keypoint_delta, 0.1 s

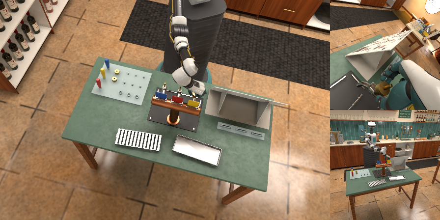R 251 1320 781, 0 100 0, 100 0 2, 33, tips 15 23 124, 24 71 125, 6 71 125, -10 40 66, -21 39 59. Base. Camera 1552, 5 89 45, 100 -6 0

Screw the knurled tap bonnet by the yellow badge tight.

R500500499504500501495500501t500504500i500495500m500495500r500500500l500499500 B500500500
